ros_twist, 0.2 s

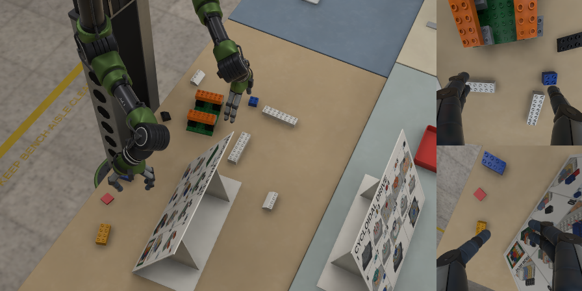R 278 -382 163, 0 0 -100, 68 74 0, 63, tips 0 -40 145, 12 40 146, -12 40 146. L 327 108 98, 4 -6 -100, -12 99 -7, 126, tips 0 75 145, 12 -74 147, -12 -74 146. Base. Camera 941 -926 1536, -32 48 -82, 81 58 2

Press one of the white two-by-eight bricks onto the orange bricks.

right_twist: {linear: {x: 0.002, y: -0.001, z: -0.001}, angular: {x: 0.00, y: 0.00, z: 0.00}}
right_gripper: {position: 0.063}
right_thumb: {thumb_x: 0.000, thumb_y: 0.000, thumb_z: 0.000}
right_index: {index_x: 0.000, index_y: 0.000, index_z: 0.000}
right_middle: {middle_x: 0.000, middle_y: 0.000, middle_z: 0.000}
left_twist: {linear: {x: 0.127, y: 0.110, z: -0.019}, angular: {x: -0.06, y: -0.04, z: 1.65}}
left_gripper: {position: 0.126}
left_thumb: {thumb_x: 0.000, thumb_y: 0.000, thumb_z: 0.000}
left_index: {index_x: 0.000, index_y: 0.000, index_z: 0.000}
left_middle: {middle_x: 0.000, middle_y: 0.000, middle_z: 0.000}
cmd_vel: {linear: {x: 0.000, y: 0.000}, angular: {z: 0.00}}
